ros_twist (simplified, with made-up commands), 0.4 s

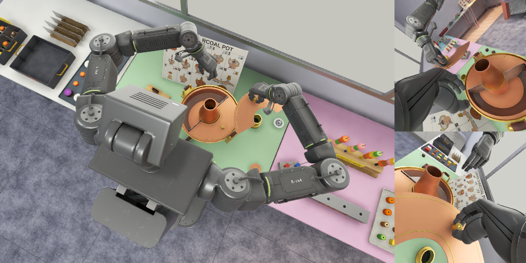R 483 -189 304, -3 -6 -100, 40 92 -6, 10, tips 12 27 104, 21 48 105, 5 51 105, -9 36 47, -18 35 43. L 483 40 333, 0 3 -100, 13 99 3, 21, tips 13 -23 105, 20 -56 106, 5 -56 105, -9 -34 55, -18 -33 50. Base. Camera 24 -140 1228, 24 12 -96, 43 -90 0

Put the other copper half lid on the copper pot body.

right_twist: {linear: {x: -0.052, y: 0.234, z: 0.029}, angular: {x: -0.03, y: 0.04, z: 0.22}}
right_gripper: {position: 0.000}
right_thumb: {thumb_x: 0.000, thumb_y: 0.000, thumb_z: 0.000}
right_index: {index_x: 0.000, index_y: 0.000, index_z: 0.000}
right_middle: {middle_x: 0.000, middle_y: 0.000, middle_z: 0.000}
right_ring: {ring_x: 0.000, ring_y: 0.000, ring_z: 0.000}
right_little: {little_x: 0.000, little_y: 0.000, little_z: 0.000}
left_twist: {linear: {x: 0.169, y: 0.158, z: -0.001}, angular: {x: -0.19, y: 0.00, z: 0.55}}
left_gripper: {position: 0.021}
left_thumb: {thumb_x: 0.000, thumb_y: 0.000, thumb_z: 0.000}
left_index: {index_x: 0.000, index_y: 0.000, index_z: 0.000}
left_middle: {middle_x: 0.000, middle_y: 0.000, middle_z: 0.000}
left_ring: {ring_x: 0.000, ring_y: 0.000, ring_z: 0.000}
left_little: {little_x: 0.000, little_y: 0.000, little_z: 0.000}
cmd_vel: {linear: {x: 0.000, y: 0.000}, angular: {z: 0.000}}
